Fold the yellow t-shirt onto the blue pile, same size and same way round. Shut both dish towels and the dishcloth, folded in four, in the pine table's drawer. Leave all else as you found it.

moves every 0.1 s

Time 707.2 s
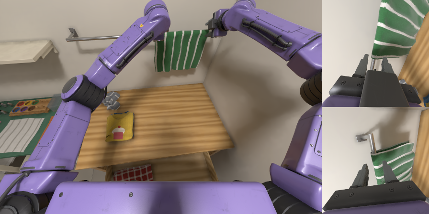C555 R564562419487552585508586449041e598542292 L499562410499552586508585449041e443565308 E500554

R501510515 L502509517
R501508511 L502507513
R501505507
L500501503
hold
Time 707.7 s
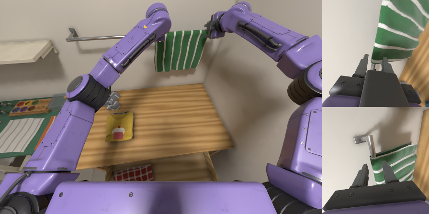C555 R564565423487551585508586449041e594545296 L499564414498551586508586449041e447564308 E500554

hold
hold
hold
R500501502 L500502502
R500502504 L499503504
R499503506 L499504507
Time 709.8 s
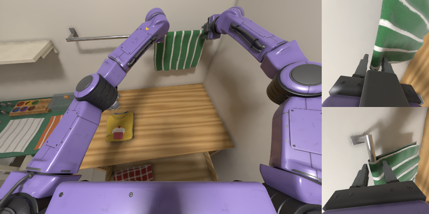C555 R564569430487551585508586449041e587550301 L498569422498551586508586449041e455563307 E500554

R500499500500500500497 L500500500500500500497
hold
R500499500500500500497 L500500500500500500497
hold
R500500499500500500497 L500500500500500500497
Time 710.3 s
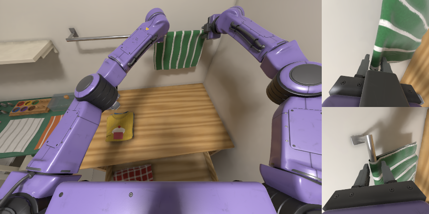C555 R564569430487551585508586449035e587550301 L498569422498551586508586449035e455563307 E500554

hold
R500500499500500500497 L500500499500500500497
L500499499
R500500500500500500497 L500499500500500500497
L499500500
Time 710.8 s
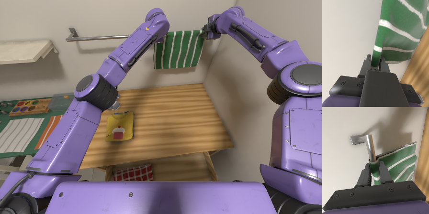C555 R564569429487551585508586449026e587550301 L498569422498551586508586449026e455563307 E500554

R500500500500500500497 L500500500500500500497
hold
R499499500500500500497 L500500500500500500497
hold
R500500500500500500497 L500500500500500500497
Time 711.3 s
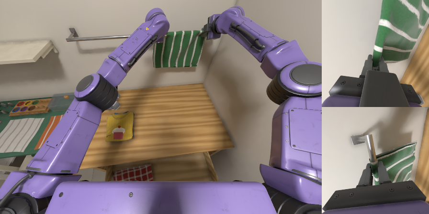C555 R564569430487551585508586449020e587550301 L498569422498551586508586449020e455563307 E500554

hold
hold
hold
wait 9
R500500499 L500499499
R500499498 L500498498
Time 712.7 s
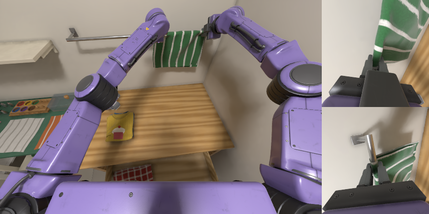C555 R564569430487551585508586449019e587550301 L498569422498551586508586449019e455563307 E500554

R500499497 L500498497
R500498496 L501497496e496504500
R501497495 L501497495e497505501
R501497494 L501496495
R501497494 L501496495
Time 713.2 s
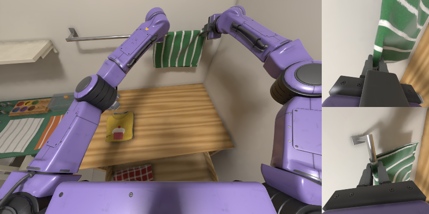C555 R564568428487551585508586449019e589549300 L498569421498551586508586449019e454564307 E500554

R501497494 L501496494
R501497494 L501496494
R501497494 L501496494
R501497494
R501497494 L501496495
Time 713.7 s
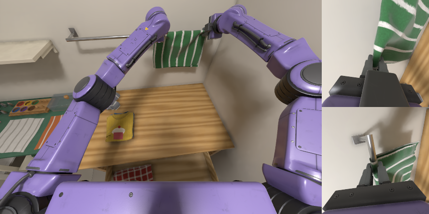C555 R564568427487551585508586449019e590548299 L499568419498551586508586449019e452564307 E500554

R501497494 L501496495
R501497494 L501496494
R501497494 L501496494
R501497495500500500497 L501496495
R500498496 L500497496
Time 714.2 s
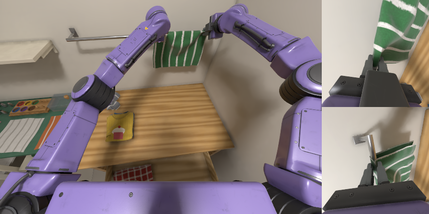C555 R564567426487551585508586449015e592546298 L499567418498551586508586449019e451565308 E500554

R501498496500500500497 L500498496
R501498497 L500498496500500500497
R500498497500500500497 L500498497
L500499498500500500497
R500499499500500500497
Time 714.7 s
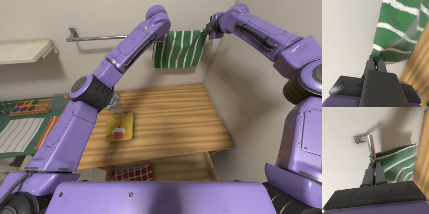C555 R564566425487551585508586449003e593546297 L499566417498551586508586449013e450565308 E500554

L500500500500500500497
hold
L500500501500500500497
hold
L499502502500500500497
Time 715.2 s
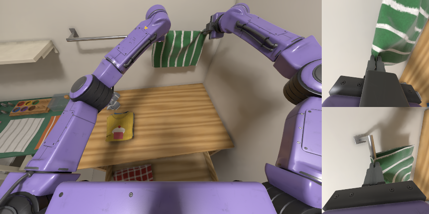C555 R564566425487551585508586450003e593545297 L499565417498551586508586450006e450565308 E500554

hold
hold
hold
hold
hold
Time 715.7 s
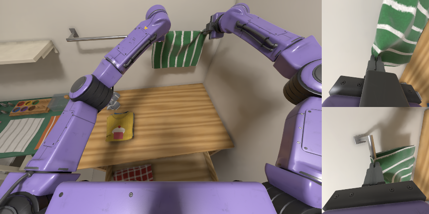C555 R564566425487551585508586450003e593545297 L499565417498550586508586450006e450565308 E500554

R499501502
hold
hold
hold
hold
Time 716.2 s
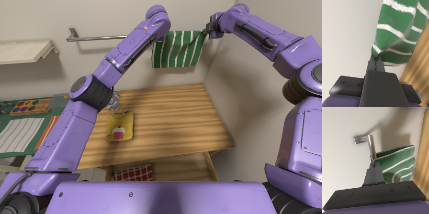C555 R564566425487551585508586450003e593546298 L499565417498550586508586450006e450565308 E500554

hold
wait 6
R500500501 L499502501
hold
R500499500 L499501501
R500499499 L500501500
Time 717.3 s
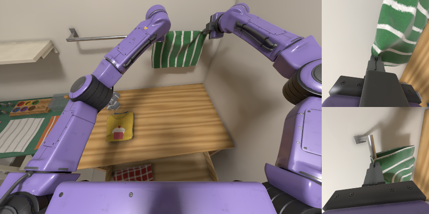C555 R564566425487551585508586450003e593545297 L499565417498550586508586450006e449565308 E500554

R500498499 L500500500
R500498499 L500499499
hold
R500499499 L500499499
hold
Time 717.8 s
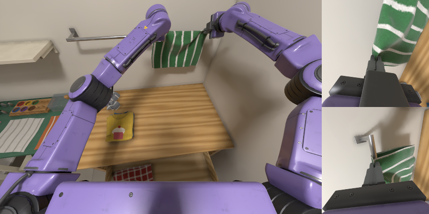C555 R564565424487551585508586449003e593545297 L499565416498551586508586450006e449565308 E500554

hold
hold
hold
hold
R499499499
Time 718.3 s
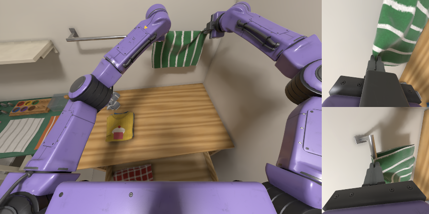C555 R565565424487551585508586449003e593545296 L499565416498551586508586450006e449565308 E500554

hold
R500499498
R500500499
hold
hold
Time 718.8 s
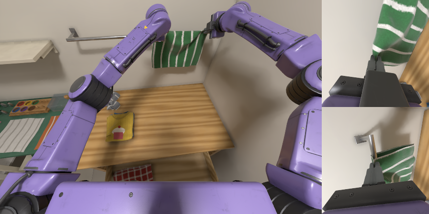C555 R564565424487551585508586449003e593545296 L499565416498551586508586450006e449565308 E500554

hold
hold
hold
hold
hold
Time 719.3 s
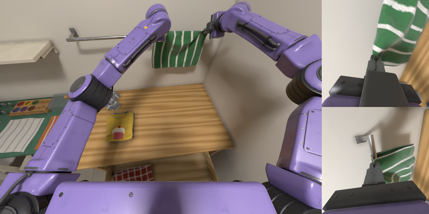C555 R564565424487551585508586449003e593545296 L499565416498551586508586450006e449565308 E500554

hold
R500495497 L500495497
R501490495e505499497 L500490494
R502482491 L501482491
R502477489500499500500 L501477488
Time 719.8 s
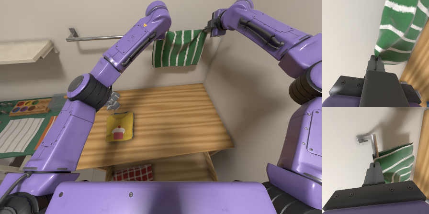C555 R565562422487551585508586449003e595544295 L499562414498551586508586450006e448564308 E500554

R502473487 L502473486499501500500
R501472486 L503473485e500491498
R502472487 L502472485e501491498
R502472488 L502473485e501490498
R502473488 L502472485e502489498
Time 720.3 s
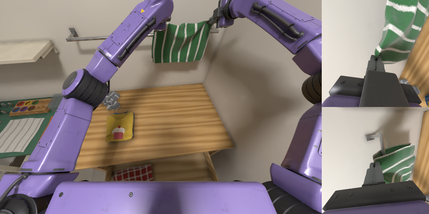C555 R566550417486551585508586449003e597540292 L500551409499551586508586449006e448559307 E500555

R502473488 L502472485
R501473488 L503472485
R501472488 L502473485
R501472488 L502472485
R501472489 L502473486
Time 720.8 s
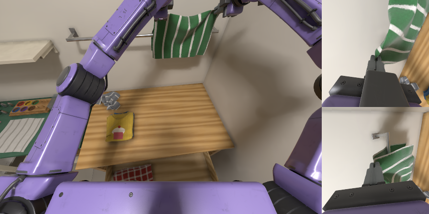C555 R566539412486551585508586449003e597536289 L501539403499551586508586449006e449554306 E500554

R502472489 L502472486
R502472489 L502472487e508486495
R502472489499500500500 L502472487
R501471489 L502472488499500500500
R501471489 L502471489
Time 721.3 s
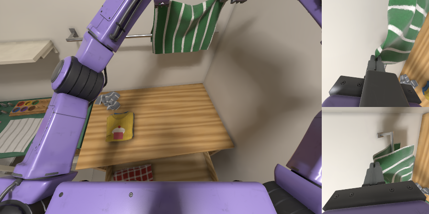C555 R567528408486552584508585449003e596532287 L502528398499552586508585448006e451548304 E500554

R501471489499500500500 L501471489498500499500
R501470489498500500500 L501470489
R502471490 L501471490e514474484
R502476492 L501475492499500500500e515476483
R501481494 L501481494e513480484
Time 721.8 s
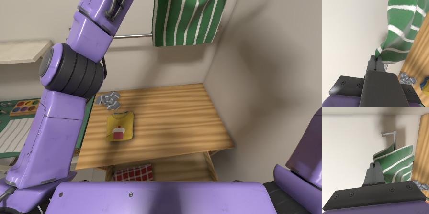C555 R568517404486554583508584447003e591529287 L503517394499554584508584447006e457538298 E500555

R500488496 L500488496e509488490
Le504494495
L500498500
hold
hold
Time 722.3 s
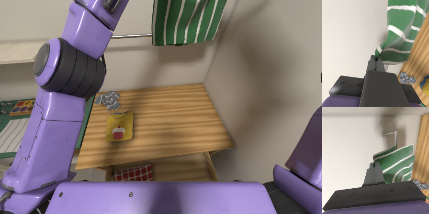C555 R568515403486554583508584447003e590528287 L503515393499554584508584446006e460535295 E500554

hold
hold
hold
hold
hold
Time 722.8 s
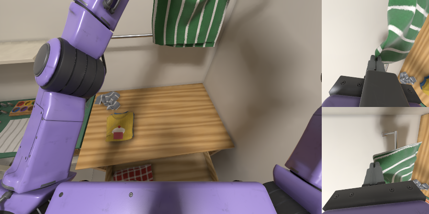C555 R568515403486553583508584447003e590528287 L503515393499554584508584447006e460535295 E500554

hold
hold
hold
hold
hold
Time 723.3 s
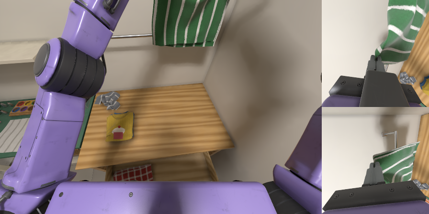C555 R568515403486553583508584447003e590528287 L503515393499554584508584447006e460535295 E500554

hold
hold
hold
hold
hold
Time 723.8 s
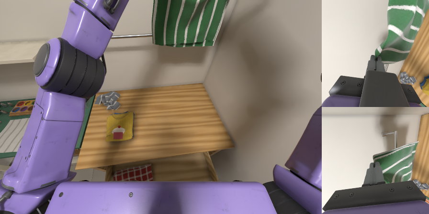C555 R568515403486554583508584447003e590528287 L503515393499554584508584446006e460535295 E500554

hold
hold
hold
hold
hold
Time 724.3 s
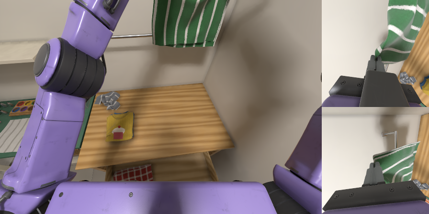C555 R568515403486554583508584447003e590528287 L503515393499554584508584446006e460535295 E500554

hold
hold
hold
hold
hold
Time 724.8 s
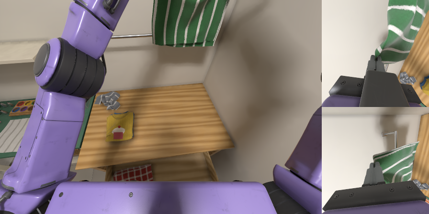C555 R568515403486554583508584447003e590528287 L503515393499554584508584446006e460535295 E500554

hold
B493500504
B480500510
B464499520
R498495491 L498495491 B452499529
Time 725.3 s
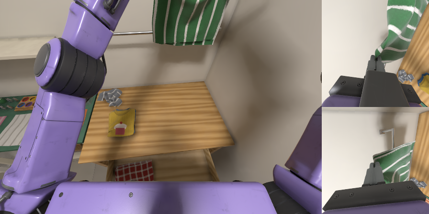C555 R568516403486554583508584446003e590528285 L503516393499554584508584446006e460535295 E500554

B443498533
B440498533
R498498497500500499500 B441498532
R502502503 B449498527
B460499521
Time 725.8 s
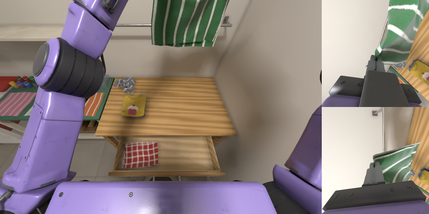C555 R567514404487553583509585447003e590528290 L503514393499553585508584447006e460535299 E500555

L503503506 B475499513
R502503505 L502503505
hold
hold
hold
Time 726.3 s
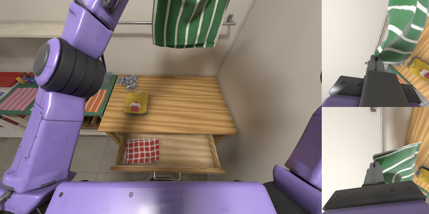C555 R568515403487554583509584447003e590528286 L503515393499554584508584446006e460535294 E500554

hold
hold
hold
hold
hold
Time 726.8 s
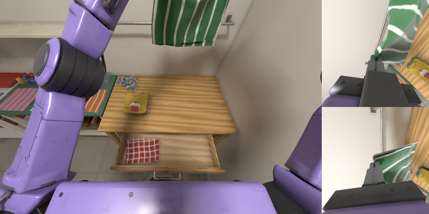C555 R568515403487554583509584447003e590528287 L503515393499554584508584447006e460535295 E500555

hold
hold
hold
hold
hold
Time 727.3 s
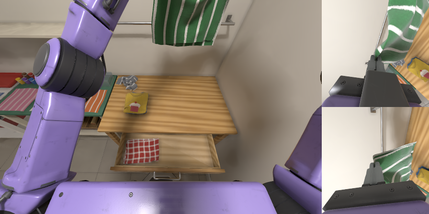C555 R568515403487554583509584447003e590528287 L503515393499554584508584447006e459535295 E500554

hold
R500502501 L500502501
R500508500e500508500 L500508500e500508500
R500517499e500517500 L500517499e500517500
R500526499e502526499 L500526499e498527502
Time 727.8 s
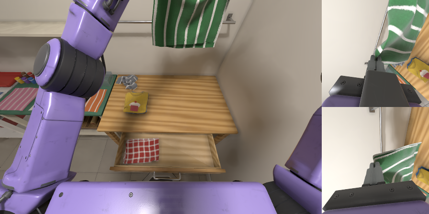C555 R568515403487554583509584447003e590527287 L503515393499554584508584446006e459534296 E500554

R500533500e505529498 L500533500e492532505
R500532501e504528499 L500532500e494531504
R500530500e502527499 L499531500e496529502
R499528499e500528500 L499529500e499528500
R500527498e499528500 L499527499e501528499
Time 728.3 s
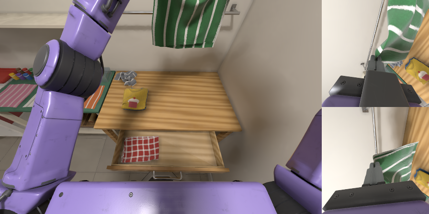C555 R568516403487554583509584447003e591527286 L503517393499554584508584447006e457535296 E500554

R500523499e496528502 L500523499e507525496
R500516500e494521502 L500515499e509518495
Re495512502 Le507509496
hold
L500500499
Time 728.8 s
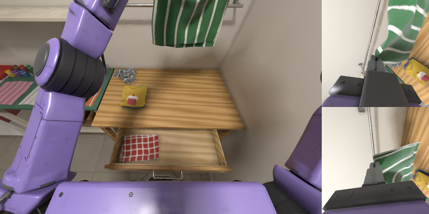C555 R568515403487554583509584447003e589527286 L503515393499554584508584446006e459535295 E500555

hold
hold
hold
hold
hold
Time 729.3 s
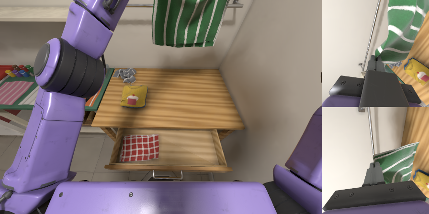C555 R568515403487554583509584447003e590527286 L503515393499554584508584446006e459535295 E500554

hold
R497504493499501500500 L497505495499501500500
R495510486497502499500 L494511491497501500500
R491519476495503499500 L489520484495502500500
R488525469494504499500 L486526478494503499500
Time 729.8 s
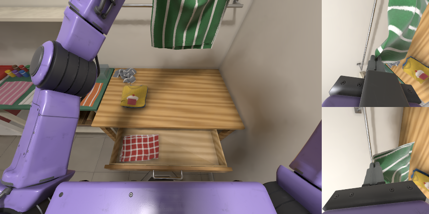C555 R566519399489556582508583444003e593526283 L501519390500556583507583444006e453538298 E500554

R487529464493504499500 L484530474493503499500
R487531462493504499500 L485531472492503499500
R488532461492504499500e520497479 L486532471491503500500e465522510
R489533462492504499500 L487533471491504500500e468522508
R490533463492505498500 L488533471491504500500
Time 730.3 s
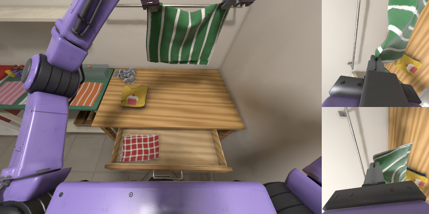C555 R561531384494564577506577436003e603524274 L495531379505564577505577436006e436547304 E500554

R490534463492505498500 L489534471492503499500
R490533463492505498500 L490534470492503499500
R492533463491504499500 L491534470492503500500e474516500
R494533464491504499500 L493534469491504500500
R496534464491504499500 L495535469491504500500
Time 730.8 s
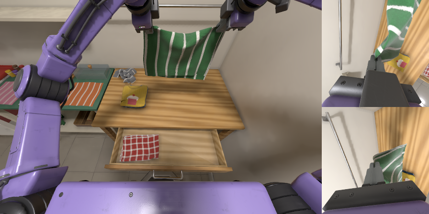C555 R558545369500572570503570428003e607523267 L492545367509571570503570429006e424554304 E500554

R498535465491504499500e509501487 L497535469491503499500
R498535464491504498500e512506491 L497535468490503500500
R499535462490503498500e514510495 L498535466489502500500
R500535461488502498500e515514498 L500536464487501500500
R501535460487502498500e515515499 L501536461486500500500
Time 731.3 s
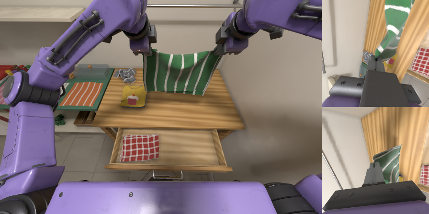C555 R557559354505580560501560420003e613526262 L491559354511579560501560420006e415558302 E500554

R501535459486502498500e513512497 L501536459486500500500
R501535458486501497500e511510496 L500536457486500500500
R500536457486501497500e512512498 L499536456486500500500
R500537458486501497500e511512498 L500537457486500500500
R500537461486501498500e508510499 L500537460486500500500
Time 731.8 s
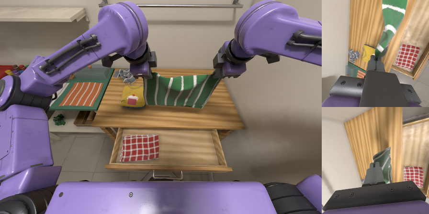C555 R557574337509589544502544410003e618531261 L491574337512589544501545411006e409559300 E500554

R501538465486501498500e505507499 L501538463485500500500
R501539469486501498500 L500539467485500500500
R500540474487501498500 L500540472486500500500
R500541479487501498500 L500541478487500500500e495521501
R500542484487501498500 L500542483487500500500
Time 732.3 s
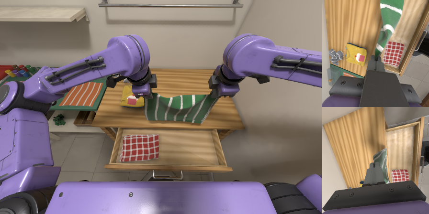C555 R557590326512596527501527404003e619533262 L491590325512596527501527404006e406563299 E500554

R501544488488501499500 L500544487488500500500
R501546491489500499500e499510516 L500547491489500500500
R500547492490500500500 L500547492490500499500
R500541494491500500500 L500541494491500500500e497527499
R500532496493500500500 L500531496493500500500e498522499
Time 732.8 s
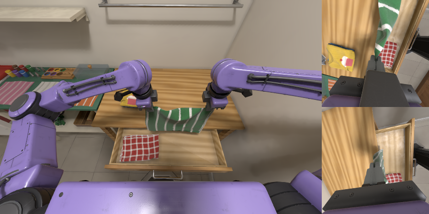C555 R558608322513598512501512401003e618537268 L491608321512599512501512401006e405574299 E500555

R500519498e497501507 L500519498
Re498499502
hold
hold
hold
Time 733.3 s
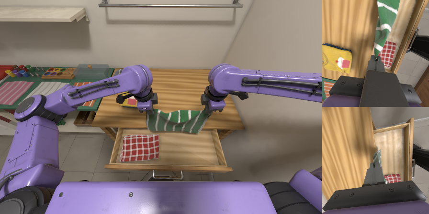C555 R558611322513599510501510401003e618537270 L491611321512599510501510401006e405578299 E500554

hold
hold
hold
hold
hold
hold
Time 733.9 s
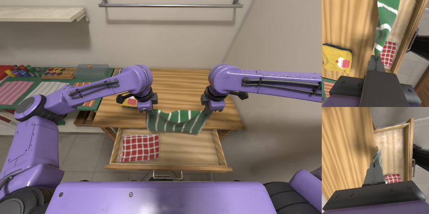C555 R558611322513599510501510401003e618537270 L491611321512599510501510401006e405578299 E500554

hold
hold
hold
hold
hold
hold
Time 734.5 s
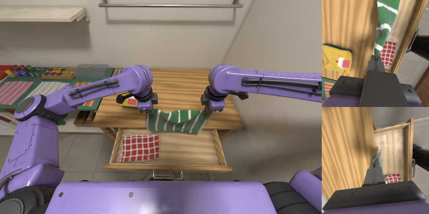C555 R558611322513599510501510401003e618537270 L491611321512599510501510401006e405578299 E500554

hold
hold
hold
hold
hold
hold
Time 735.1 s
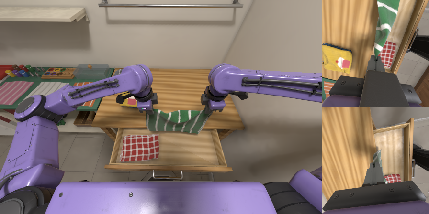C555 R558611322513599510501510401003e618537270 L491611321512599510501510401006e405578299 E500554

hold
R500505503 L500505503
R500511506 L499511506
R500519512 L499519512
R500524517500500501500 L499524517
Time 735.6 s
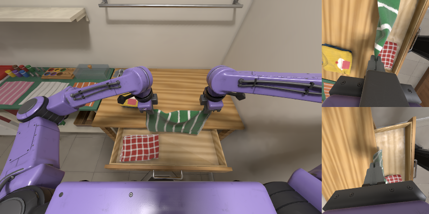C555 R558615324513599510501510400003e617538272 L491615324512599510501510400006e405579299 E500554

R500527520 L499527520e503521499
R500527521 L499528521e505523499
R500527521500500502500 L500527522
R500526523 L500526522
R500525524 L500525524
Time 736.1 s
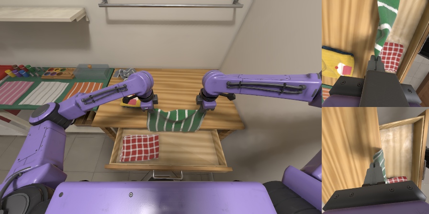C555 R558626333511599509501509400003e614542279 L491626332511599510501510400006e407587299 E500554

R500524525500500502500 L499524525
R500524525 L499524526e507517499
R500523526501499502500e494517516 L499523526
R500523526501499502500 L500523526
R500522527 L500522527
